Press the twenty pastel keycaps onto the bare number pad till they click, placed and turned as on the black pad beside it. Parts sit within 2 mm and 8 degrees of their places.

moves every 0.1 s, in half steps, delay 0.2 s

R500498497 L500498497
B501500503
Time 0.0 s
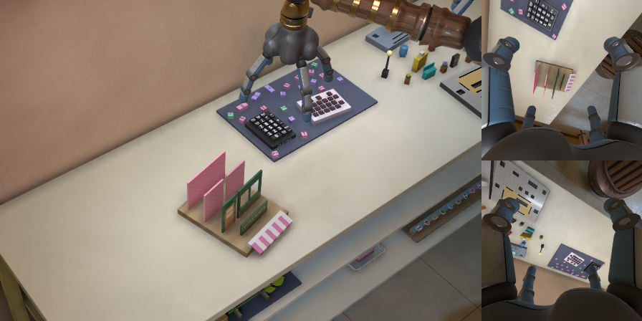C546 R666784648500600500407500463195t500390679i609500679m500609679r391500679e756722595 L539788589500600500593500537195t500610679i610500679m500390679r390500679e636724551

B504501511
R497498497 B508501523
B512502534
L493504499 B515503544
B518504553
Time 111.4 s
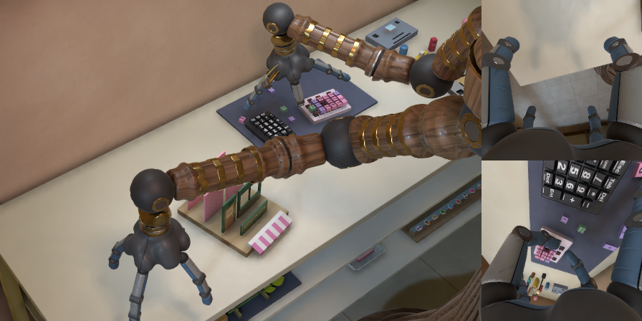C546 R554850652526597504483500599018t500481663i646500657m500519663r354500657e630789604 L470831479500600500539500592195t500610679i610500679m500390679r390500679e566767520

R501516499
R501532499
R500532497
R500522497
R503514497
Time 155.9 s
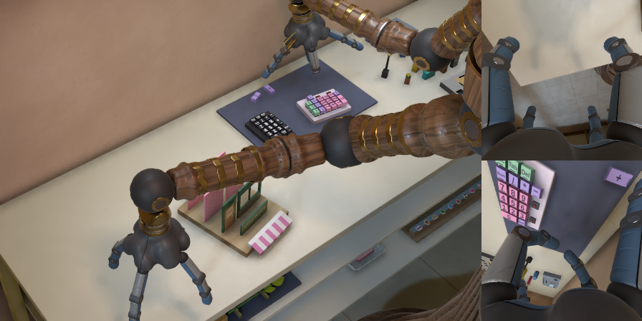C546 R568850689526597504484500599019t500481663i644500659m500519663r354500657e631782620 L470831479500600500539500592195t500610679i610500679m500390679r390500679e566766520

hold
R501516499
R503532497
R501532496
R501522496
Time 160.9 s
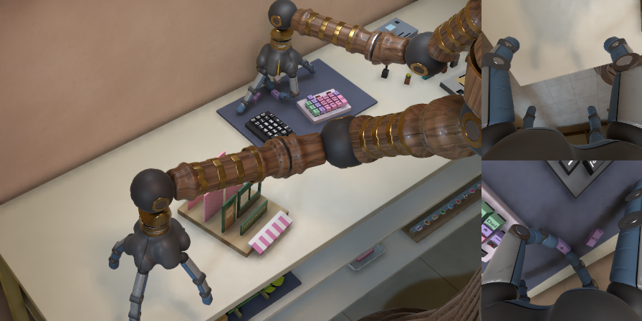C546 R541866674500600500436500577028t500477664i642500661m500525664r354500657e628783617 L470831479500600500539500592195t500610679i610500679m500390679r390500679e566766520

R501486499i495500504m500495496
R503472497t500504498i494500504r508500506
R501454496i497500502m500495497r508500506
R501444496500502500500i499500501r508500506
R508458497500512500500r508500505
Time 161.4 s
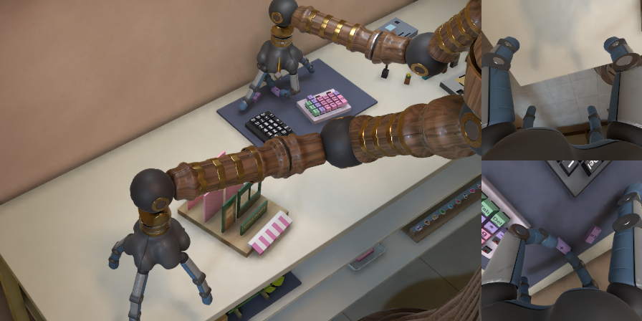C546 R541860673500600500436500577028t500476663i631500670m500524663r363500665e629783616 L470831479500600500539500592195t500610679i610500679m500390679r390500679e566766520

R518478495500528500500i502500498r508500505
R534490490500554500500r508500505
R548496487500578500500r508500504
R556498484500586500500e523524461
R556496484500588500500e521522462
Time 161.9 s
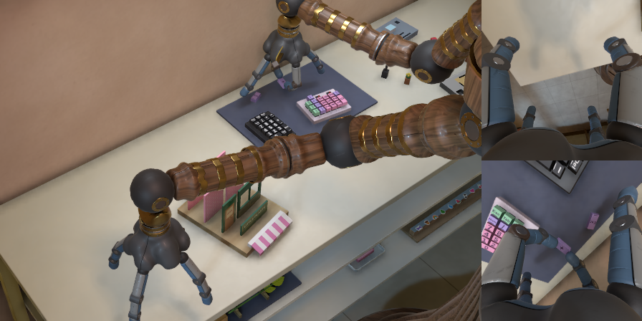C546 R548854672500600500472500596028t500477663i627500672m500524663r375500672e633787610 L470831479500600500539500592195t500610679i610500679m500390679r390500679e566766520

R555496485500588500500e517520461
R553498487500588497500
R555502485500588497500
R552504485500584500500
R546504486500574500500
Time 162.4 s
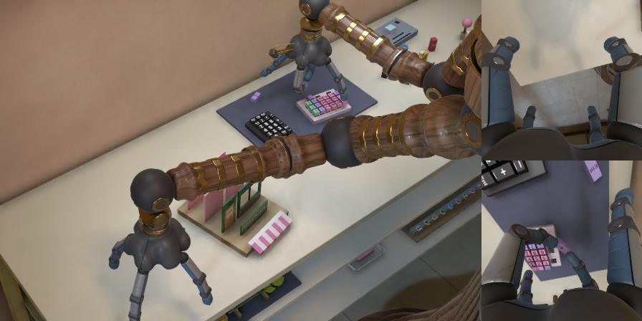C546 R563854669500600500554500584028t500477663i626500673m500524663r379500674e639794597 L470831479500600500539500592195t500610679i610500679m500390679r390500679e566766520

R538504489500560497500
R524502492500538497500
R510498495500518500500
hold
R503498497501500499500
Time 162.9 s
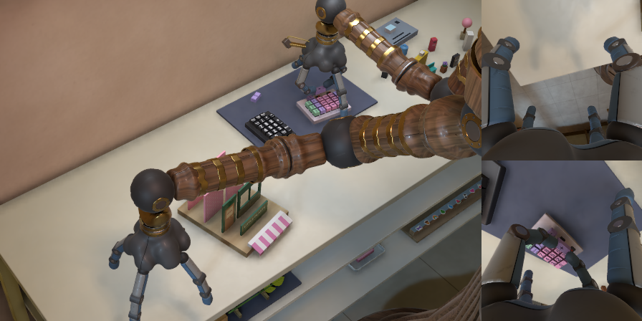C546 R571855667500600500587501549028t500477663i626500673m500524663r379500674e642796590 L470831479500600500539500592195t500610679i610500679m500390679r390500679e566766520

hold
hold
R500508497t500503498r500500501
R501518496i507500495m500496497r498500499
R501516496t500502499i509500494m500496498r495500498
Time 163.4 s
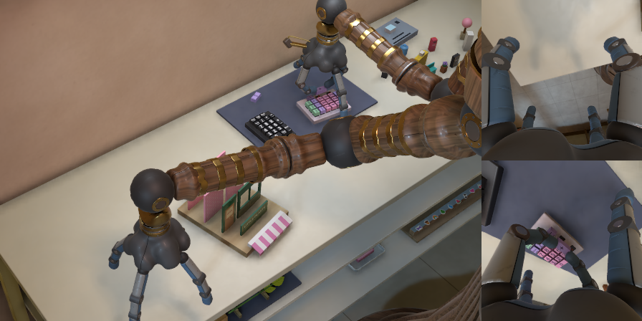C546 R572856667500600500587500549028t500477663i626500673m500524663r378500674e642796590 L470831479500600500539500592195t500610679i610500679m500390679r390500679e566766520

R500508497i510500493m500497498r493500496
R500502497i510500492r491500495
R501500499t500501499i505500496m500498499r495500497
Ri499500500m500499500r501500501
Rt500499500i497500502m500501500r506500503
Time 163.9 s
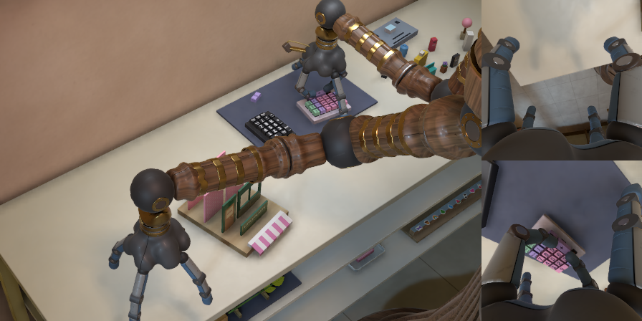C546 R572859667500600500587500549028t500476663i633500668m500524663r370500669e642796589 L470831479500600500539500592195t500610679i610500679m500390679r390500679e566766520

Rt500498500m500502500
Rt500497500m500503500
Rt500495500i508500495m500504500r494500496
Ri514500490r486500491
Rt500498500i512500491r483500489
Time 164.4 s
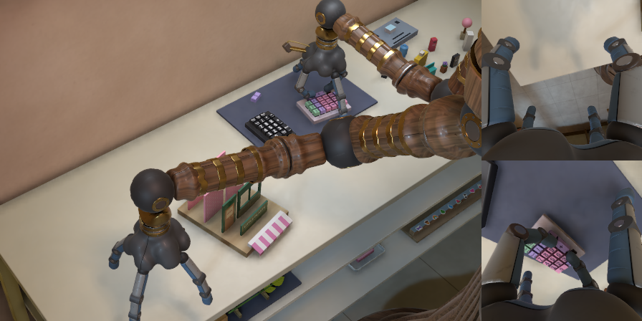C546 R572859667500600500587500549034t500473663i627500672m500527663r375500672e642796589 L470831479500600500539500592195t500610679i610500679m500390679r390500679e566766520

Ri507500495r486500490
Ri506500495r491500493
Ri508500493
R500496497
R500492497r498500499
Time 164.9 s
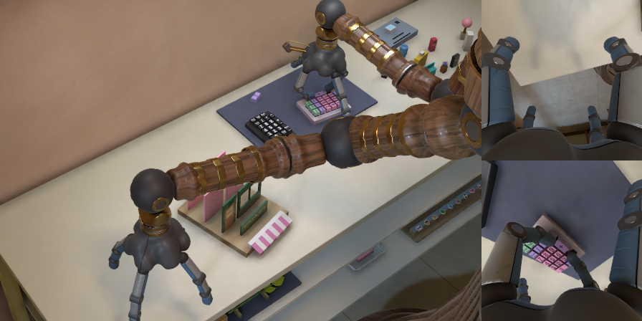C546 R572859667500600500587500549038t500471663i641500662m500529663r356500659e642796589 L470831479500600500539500592195t500610679i610500679m500390679r390500679e566766520

R500486497i505500496
R503478497
R501476499
R500478497500498500500t500503500m500497500
R496480499496490499500t500505500m500495500
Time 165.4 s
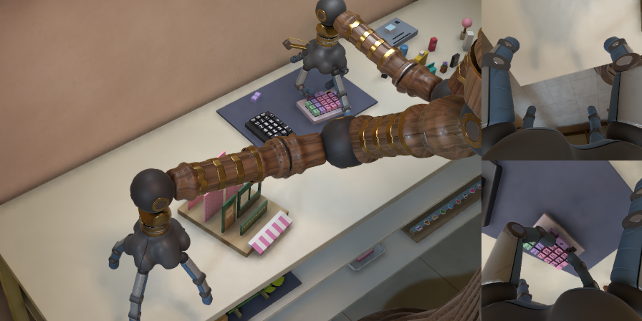C546 R572855667500600500587500549038t500471663i645500658m500529663r356500659e642796589 L470831479500600500539500592195t500610679i610500679m500390679r390500679e566766520

R490482502493478496500t500505500m500495500
R480486504490456490500t500505500m500495500e482480557
R470488505487436488500t500505500m500495500
R469488507485428484500t500501499m500499499
R466488504487430482500t500501499i498500502m500498499r499500499
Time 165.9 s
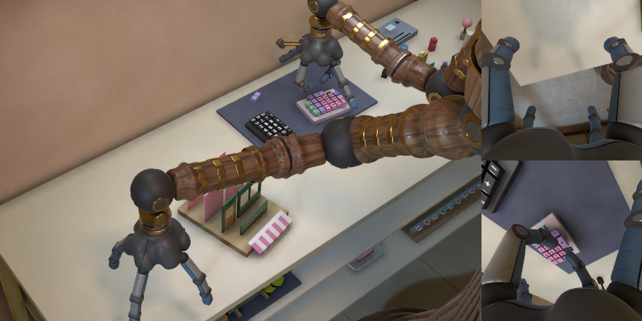C546 R567851667508600494566499575024t500478663i646500657m500523663r356500659e638792600 L470831479500600500539500592195t500610679i610500679m500390679r390500679e566766520

R472490504492440485500t500502500i500501500m500497500r498500498
R479492502495452487500t500501500i499500501m500498500r499500499
R487494499497470492500i499500501r499500499
R494496497498486496500i501500499r497500497
Rt500501500i500500499m500499500r498500498
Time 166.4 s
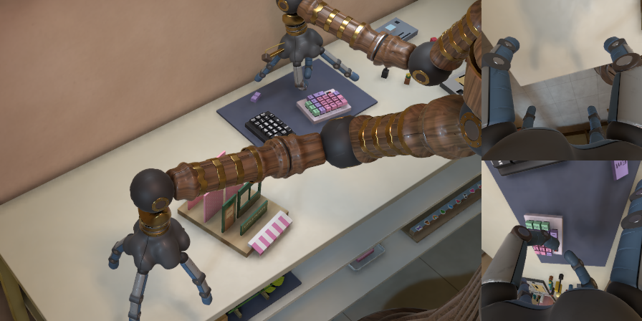C546 R561850669525597495521500598020t500480663i645500659m500520663r357500660e629785612 L470831479500600500539500592195t500610679i610500679m500390679r390500679e566766520

Ri499500501r498500498
R501498499501500501500m500499500r499500499
Ri501500499
R500500497i504500496r495500496
R500516497i503500497
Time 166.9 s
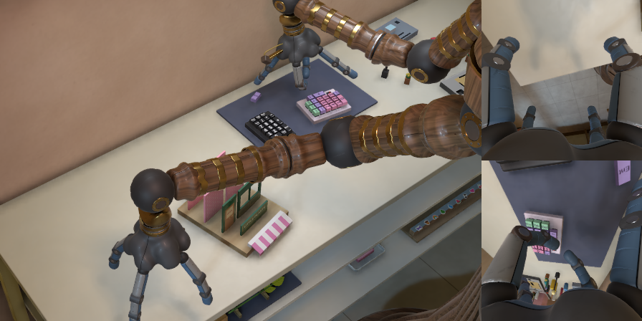C546 R561850669526597495518500598018t500481662i643500660m500519663r359500662e629785612 L470831479500600500539500592195t500610679i610500679m500390679r390500679e566766520

R503530497
R503530497
R501522499
R501514499
R501506496
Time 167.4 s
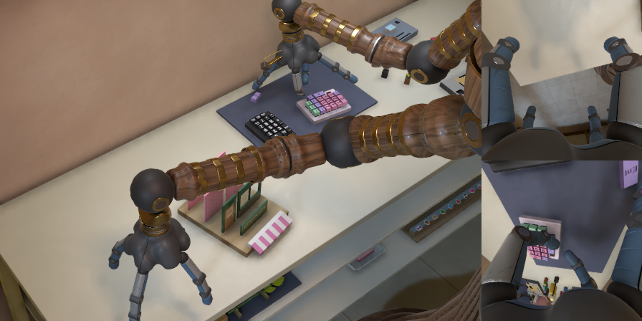C546 R561856669526596495518500598018t500481662i646500658m500519663r354500658e628785612 L470831479500600500539500592195t500610679i610500679m500390679r390500679e566766520

R502500489
R502500483
R501498482
R501496484
R501488490
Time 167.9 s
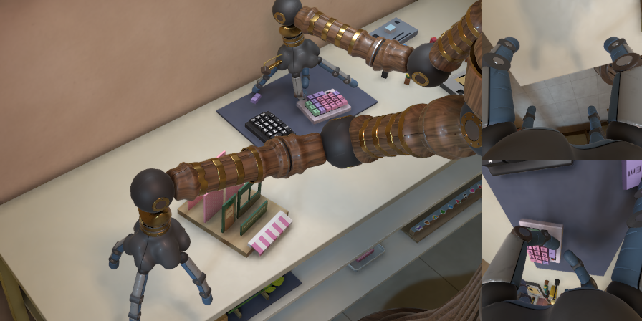C546 R561858666525597496519500598018t500481662i646501657m500519663r354500658e629787610 L470831479500600500539500592195t500610679i610500679m500390679r390500679e566766520

R501478496e499494513
R501466499
R501458499
R501466499
R501480499
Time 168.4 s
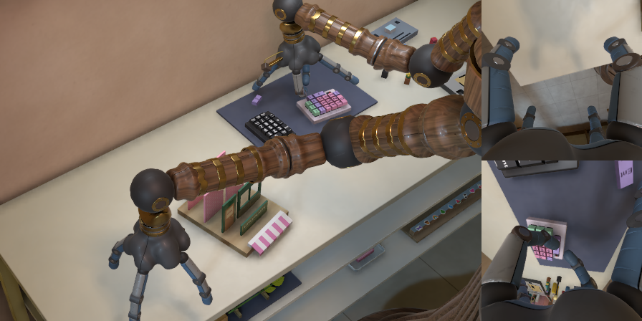C546 R561851665525597496518500598018t500481662i646500657m500519663r354500658e630787610 L470831479500600500539500592195t500610679i610500679m500390679r390500679e566766520

R501490499
hold
hold
R490496496500488503500
R476496497500472506500
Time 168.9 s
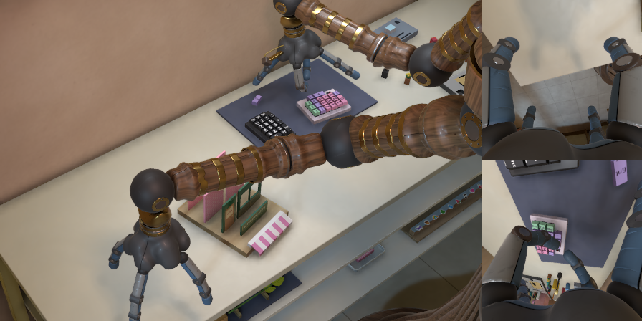C546 R561849666526597495518500598018t500481662i646500657m500519663r354500658e630786611 L470831479500600500539500592195t500610679i610500679m500390679r390500679e566766520

R455504499499450510500
R436514498499430516500
R428518498498422517500
R428520498495420517500e487484526
R426520500492418517500e483478533
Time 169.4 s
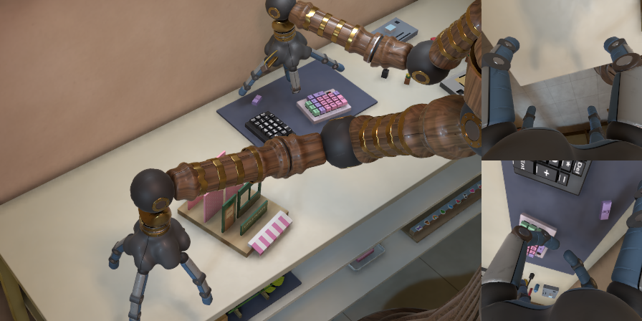C546 R547851666515599504467501594018t500481662i646500657m500519663r354500658e628785612 L470831479500600500539500592195t500610679i610500679m500390679r390500679e566766520

R429520502491422516500e476472535
R438518502491432513500e469470534
R450514500492446509500e469472531
R469508498495466506500e477480519
R486502498497482506500
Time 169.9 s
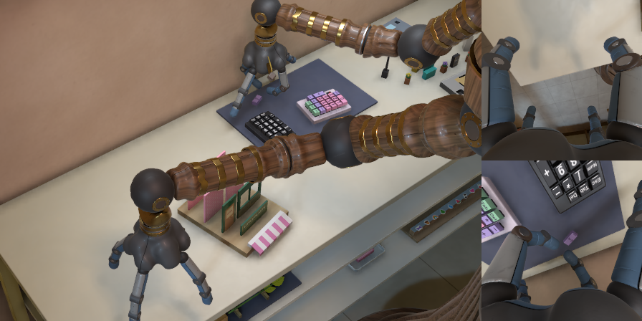C546 R528857666502600501415501552018t500481662i646500657m500519663r354500658e621778621 L470831479500600500539500592195t500610679i610500679m500390679r390500679e566767520

R496498496
hold
hold
R500496497500500500500
R500500497
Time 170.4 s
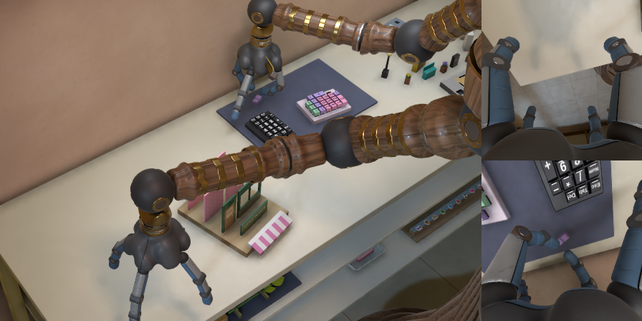C546 R526858666500600500411500545018t500481662i646500657m500519663r354500658e621777622 L470831479500600500539500592195t500610679i610500679m500390679r390500679e566767520

R501514499
R501526499
R500528497
R503522497
R503514497
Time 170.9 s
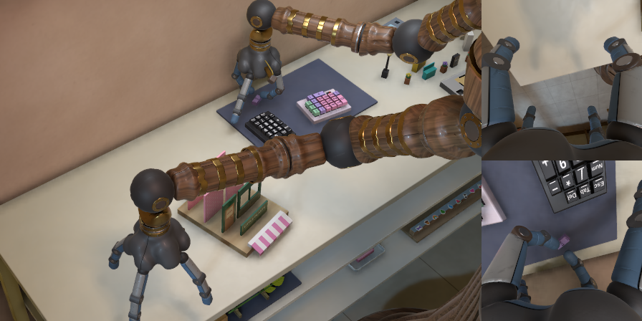C546 R526863666500600500411500545018t500481662i646500657m500519663r354500658e619777621 L470831479500600500539500592195t500610679i610500679m500390679r390500679e566767520

R503508497t500502500m500498500
R500502497t500505500m500495500
hold
Rt500505500m500495500
Rt500505500m500495500
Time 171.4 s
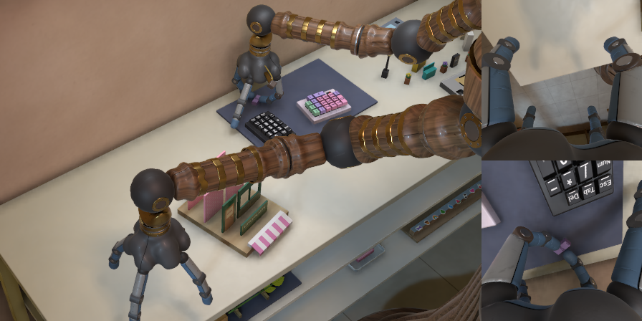C546 R526866666500600500411500545010t500485663i646500657m500515663r354500658e619777621 L470831479500600500539500592195t500610679i610500679m500390679r390500679e566767520

Rt500500499m500499499
Rt500502497i495500504m500495496r503500503
Ri493500506m500495495r507500506
R501496499t500504498i492500506m500494496r507500506
R503484497i492500506r508500506
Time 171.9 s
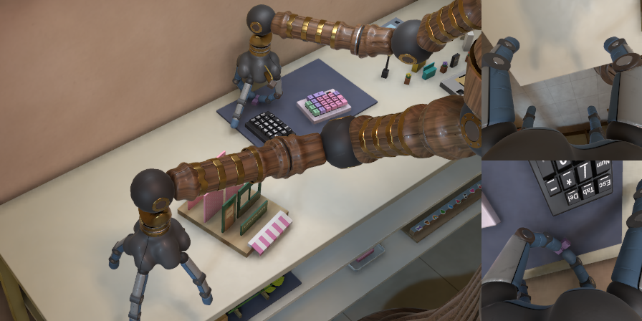C546 R526866666500600500411500545009t500485663i643500660m500514663r356500660e619777621 L470831479500600500539500592195t500610679i610500679m500390679r390500679e566767520

R503470497i492500506r508500506
R503454497t500504497i492500505r508500506
R503446497500498500500i492500505r508500505
R515458492500488500500i492500505r507500504
R533476485500472500500
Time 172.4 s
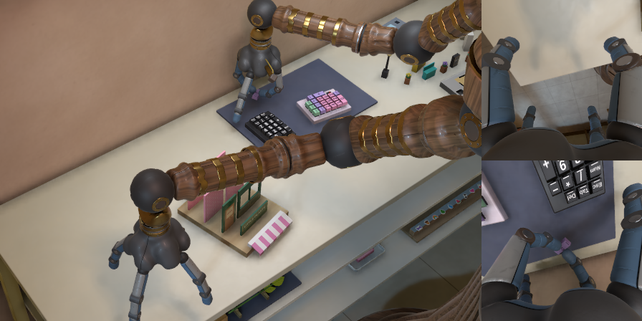C546 R526857666500600500411500545009t500486663i631500669m500514663r368500669e621778621 L470831479500600500539500592195t500610679i610500679m500390679r390500679e566767520

R561490475499446499500i494500504r506500503e555522491
R585496467499426499500i494500503r506500503e574530482
R591500467500418500500e578532472
R585500470500418500500
R581500477500418497500
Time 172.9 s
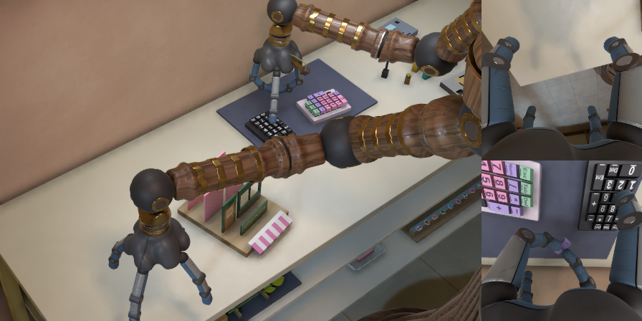C546 R543854660499600500400499492009t500486663i622500674m500514663r377500673e639786616 L470830479500600500539500592195t500610679i610500679m500390679r390500679e566766520

R577500485500416497500
R572500490500414497500e555508491
R568500500500414497500e554498507
R564500511500412497500e554488521
R559498519499410499500
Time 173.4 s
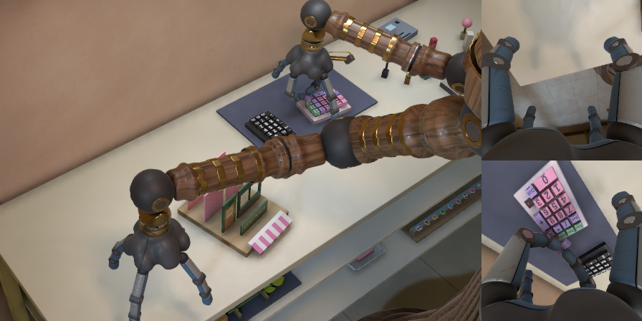C546 R563854658499600501438500422009t500486663i621500674m500514663r378500674e657790609 L470831479500600500539500592195t500610679i610500679m500390679r390500679e565766520

R553498528499408499500
R545502537500408497500
R538504541499412499500
R531502537500424500500
R522502529500442500500
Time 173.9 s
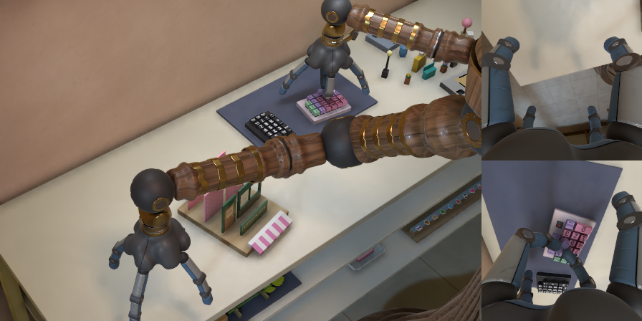C546 R577855667500600500520500402009t500486663i621500674m500514663r378500674e671782622 L470831479500600500539500592195t500610679i610500679m500390679r390500679e565766520

R515500516499466501500
R507496507499484501500
hold
R500498497
hold
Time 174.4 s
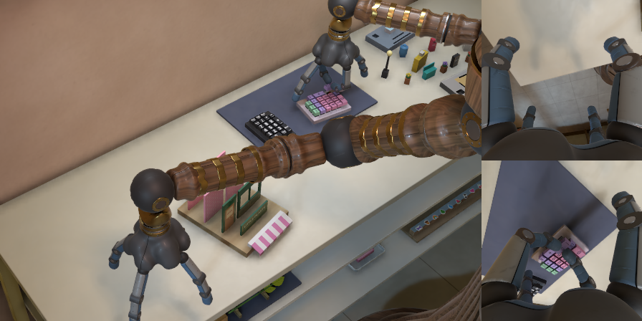C546 R580855672500600500549500413009t500486663i621500674m500514663r378500674e675777629 L470831479500600500539500592195t500610679i610500679m500390679r390500679e565766520

hold
R501508499i501500500m500495497
R501516499t500503497i503500499m500496498r498500499
R501516496t500503498i506500497m500497498r495500498
R501510496t500502498i508500496r492500496
Ri509500495m500497498r492500495
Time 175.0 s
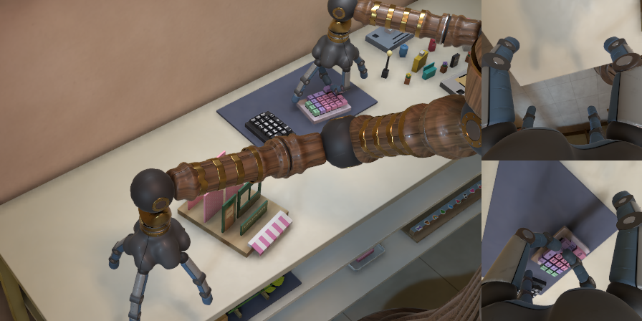C546 R580858672500600499549499413009t500486663i623500674m500515664r378500674e675777628 L470831479500600500539500592195t500610679i610500679m500390679r390500679e565766520

R501500499t500501499i505500497m500498499r495500497
Ri498500501m500499500r501500501
R501496499t500499500i494500503m500501500r505500503
Rt500495501i502500498m500505500r498500499
Ri511500493m500506500r490500493
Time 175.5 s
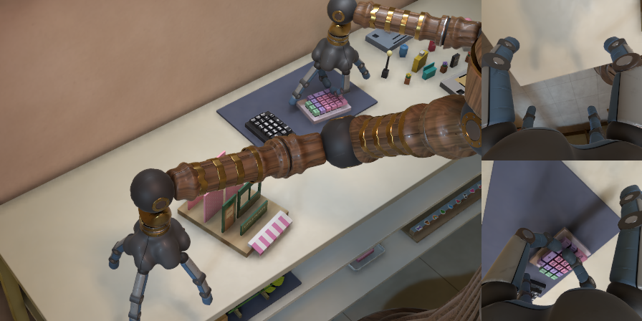C546 R580859671500600499549500413007t500487662i629500670m500513663r370500670e674777628 L470831479500600500539500592195t500610679i610500679m500390679r390500679e565766520

Ri514500491m500504500r485500490
Rt500498500i512500491r488500491
Ri507500494r492500493
Ri505500496r496500496
Rr497500497
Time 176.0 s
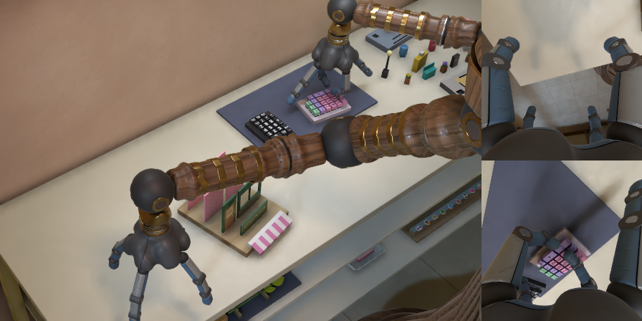C546 R580859672500600500549500413018t500481663i641500662m500519663r358500661e675777628 L470831479500600500539500592195t500610679i610500679m500390679r390500679e565766520

Ri504500496r495500496
hold
R500494497
R500486497r499500499
R501476496
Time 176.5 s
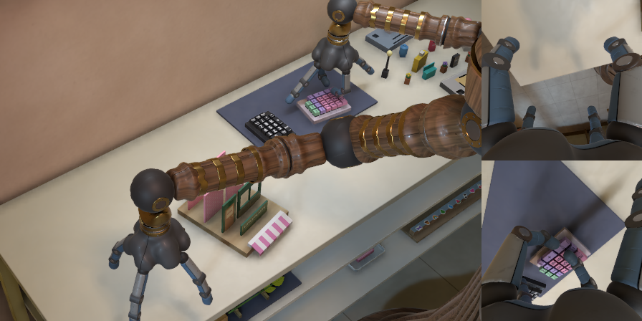C546 R580859672500600500549500413018t500481663i645500658m500519663r355500658e674777628 L470831479500600500539500592195t500610679i610500679m500390679r390500679e565766520

R501464493
R498456487
R497458483
R498468482
R498480487
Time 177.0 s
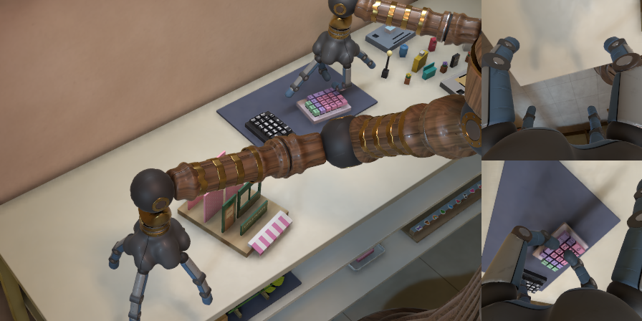C546 R579850670500600500549500413018t500481663i646500658m500519663r354500657e676776629 L470831479500600500539500592195t500610679i610500679m500390679r390500679e565766520

R498490493
hold
hold
Rt500501500i500500501
Rt500509502i491500507m500501505r512501510
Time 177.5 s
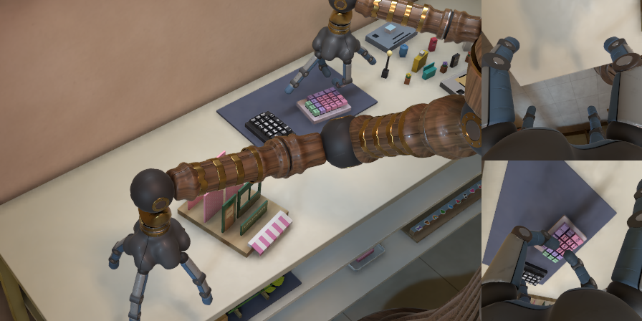C546 R579847668500600500549500413018t500481663i646500658m500519663r354500657e676776629 L470831479500600500539500592195t500610679i610500679m500390679r390500679e565766520

Rt500524504i452502528m499509518r550502529
Rt500539500i417504534m499516524r586503533
Rt500539493i409505523m499510519r596503523
Rm499502508r568502508
Ri465502499m500503503
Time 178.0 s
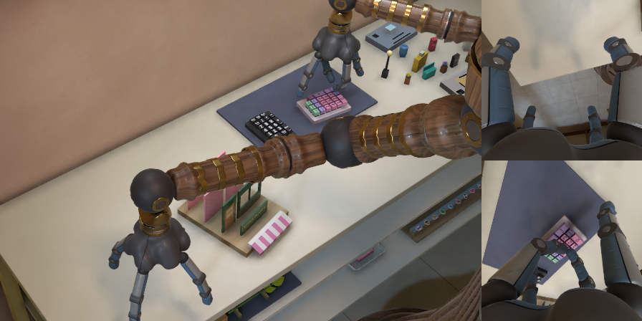C546 R579847668500600500549500413000t500517666i572504692m499534687r426503691e676776629 L470831479500600500539500592195t500610679i610500679m500390679r390500679e565766520

Rt500501500i488500499m500498500r514500499
Rt500498502i492499496m500491495r513499495
Rt500492507i492497484m500489481r514498481
Rt500486510i494496460m501496459r510497459
Rt500480514i504496448m501502450r495497449
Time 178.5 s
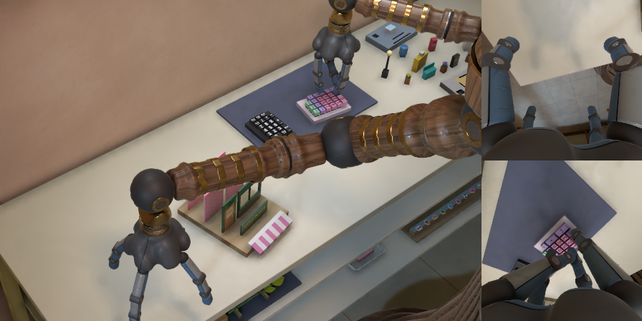C546 R579847668500600500549500413000t500526662i530504687m499528685r472503686e676776629 L470831479500600500539500592195t500610679i610500679m500390679r390500679e565766520

Ri510497458m501500455r488498461
Rt500480513m501496472
Rt500491505i506500497m500505491r495500494
Rt500493503i502500498m500503497r498500497
Rt500495503
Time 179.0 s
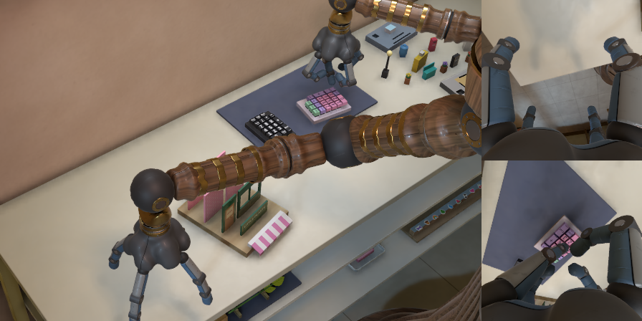C546 R579847668500600500549500413008t500505676i534500634m500533635r467500634e676776629 L470831479500600500539500592195t500610679i610500679m500390679r390500679e565766520

R501500499504512501500i500500497r499500499
R501502499507528501500
R500504497511554502500
R499508499516576504500
R500510500520586502500e465548432
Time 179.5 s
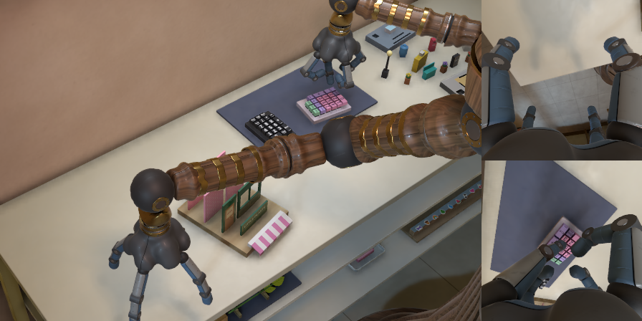C546 R579848669499600505528505404014t500500679i534500632m500534632r466500632e676780624 L470831479500600500539500592195t500610679i610500679m500390679r390500679e565766520

R500510500521588498500
R497510500520588494500
R497512500519586491500
R499510501515576490500
R499506501511560491500
